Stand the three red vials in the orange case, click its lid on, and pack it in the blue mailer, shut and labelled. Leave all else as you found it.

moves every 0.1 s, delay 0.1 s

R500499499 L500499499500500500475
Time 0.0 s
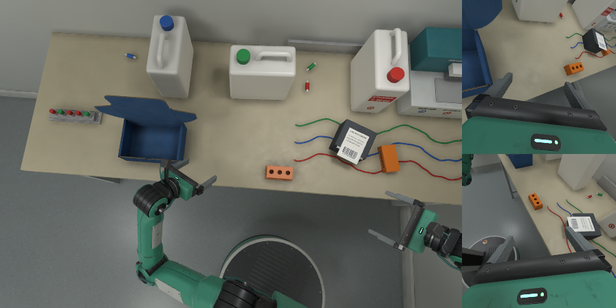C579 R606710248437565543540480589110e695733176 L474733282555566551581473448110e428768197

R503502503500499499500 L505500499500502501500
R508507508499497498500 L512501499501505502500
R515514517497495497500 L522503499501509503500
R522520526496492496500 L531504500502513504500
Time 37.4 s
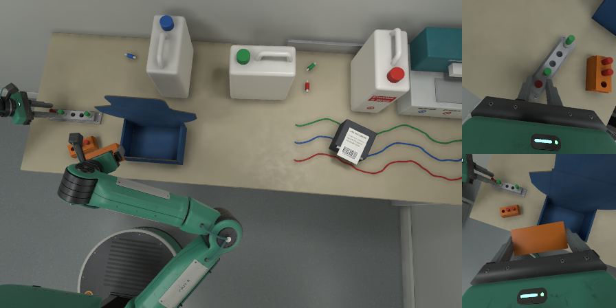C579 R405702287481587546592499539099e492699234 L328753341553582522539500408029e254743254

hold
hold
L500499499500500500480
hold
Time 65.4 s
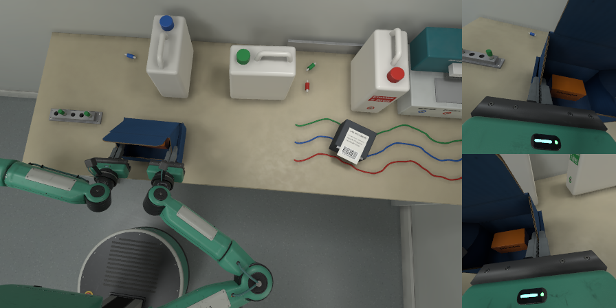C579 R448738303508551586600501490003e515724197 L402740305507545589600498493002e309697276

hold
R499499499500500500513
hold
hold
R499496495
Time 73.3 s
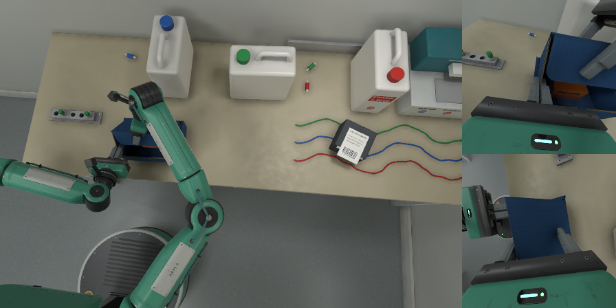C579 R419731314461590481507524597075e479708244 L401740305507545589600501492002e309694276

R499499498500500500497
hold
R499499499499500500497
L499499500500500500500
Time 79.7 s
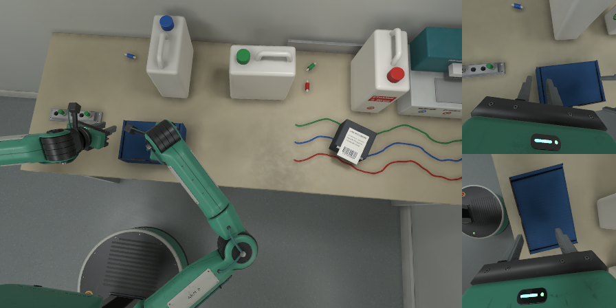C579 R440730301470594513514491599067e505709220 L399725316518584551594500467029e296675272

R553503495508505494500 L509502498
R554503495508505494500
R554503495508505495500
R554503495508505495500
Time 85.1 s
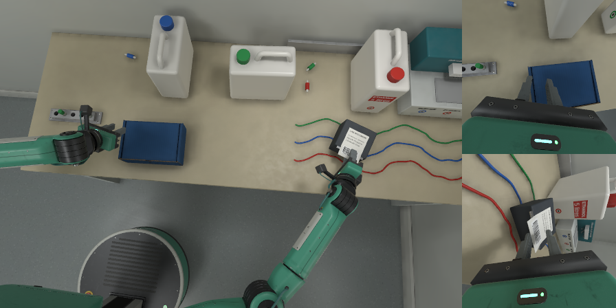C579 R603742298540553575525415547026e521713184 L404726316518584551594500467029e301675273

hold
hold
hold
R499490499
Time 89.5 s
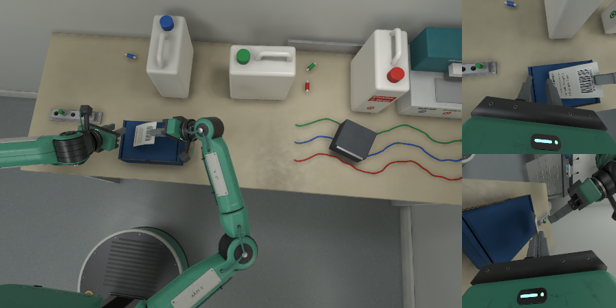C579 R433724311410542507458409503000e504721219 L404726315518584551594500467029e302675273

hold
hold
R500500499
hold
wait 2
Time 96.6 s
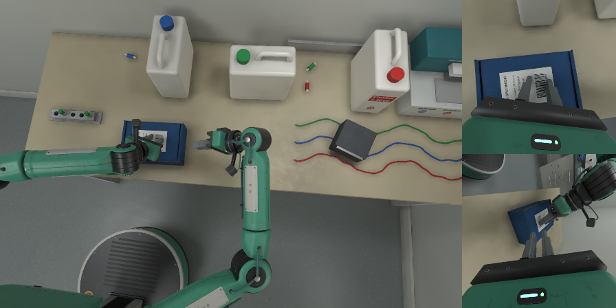C579 R470721300415552505448414504012e513714206 L432743311515584552594503467029e332686270

hold
hold
hold
L498497499
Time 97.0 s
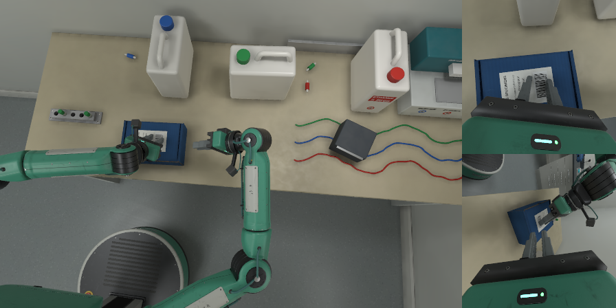C579 R470722300414551505449414504012e513714206 L432743311516584552594503467029e331686270

L498488498
L496476497
L491470494500500500530
L483470489
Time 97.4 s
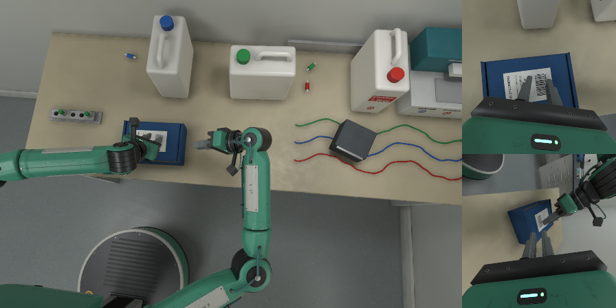C579 R470722300414551505449414504012e513714206 L431737310515584551594504467029e331683270

L476472483
L470472480
L468472478
L470475479
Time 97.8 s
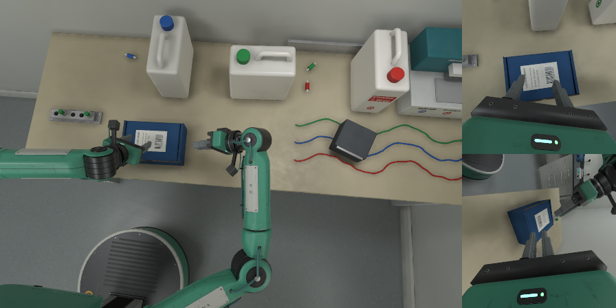C579 R470722300414551505449414504012e513714206 L421726304515584552594503467059e321675270

L475480483
L483486488
L489491492
L494495496
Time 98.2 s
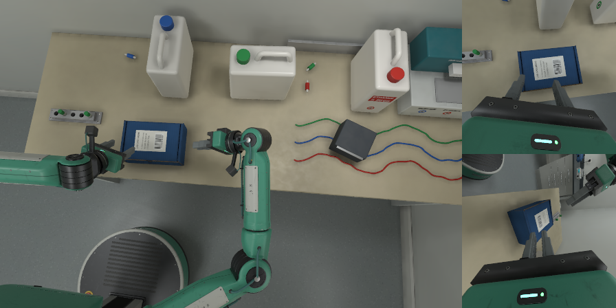C579 R470722300414551505449414504012e513714206 L412718298515584552594503467059e310669270

hold
hold
hold
hold
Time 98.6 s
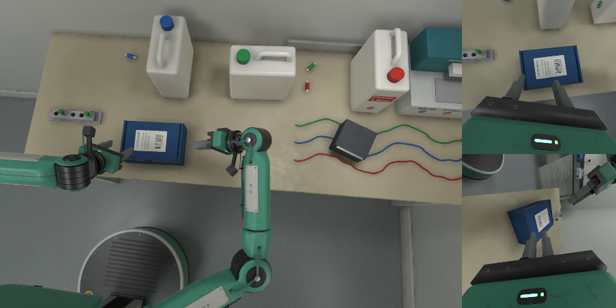C579 R470722300414551505449414504012e513714206 L411718297515585551594504467059e309668270

hold
hold
hold
hold
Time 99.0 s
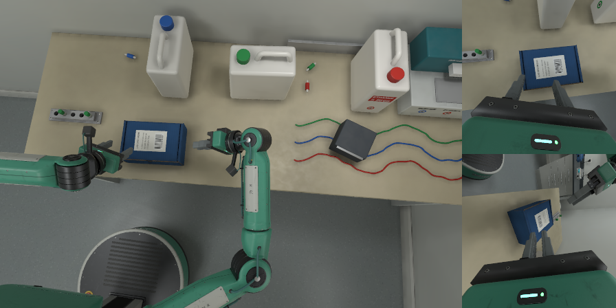C579 R470722300414551505449414504012e513714206 L411718297515585551594504467059e309668270

done
